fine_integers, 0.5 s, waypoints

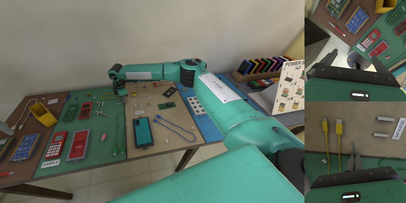R 682 -24 14, 0 1 -100, -99 -13 0, 5. L 441 410 213, 0 -1 -100, 39 -92 1, 110. Base. Camera 131 -24 558, 65 -23 -73, -33 -94 0
68211,-2394,1438,-23636,20662,89,468,44142,40997,21309,30723,6203,28,11000,0,0,0

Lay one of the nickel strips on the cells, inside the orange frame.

68238,-2436,1232,-23586,20617,139,170,44143,40998,21309,30727,6202,32,11000,-1,2,4
